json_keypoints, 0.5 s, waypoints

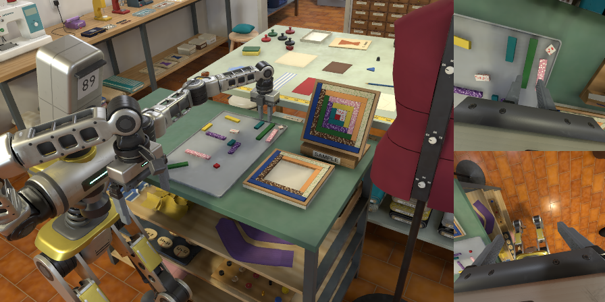R 394 -86 369, 0 0 -100, 0 -100 0, 110. L 190 765 86, 0 0 -100, 100 1 0, 29. Base. Camera 942 -504 927, -50 66 -56, 82 56 -8
{"right": {"points": [394.4, -85.8, 489.2, 394.4, -20.8, 369.2, 394.3, -150.8, 369.3]}, "left": {"points": [190.4, 765.8, 205.7, 215.1, 765.6, 85.7, 165.6, 765.2, 85.8]}, "base": [0.0, 0.0, 0.000]}

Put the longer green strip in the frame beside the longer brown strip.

{"left": {"points": [184.4, 775.6, 143.2, 209.0, 775.4, 23.2, 159.5, 775.0, 23.2]}, "base": [-0.1, 0.0, 0.000]}
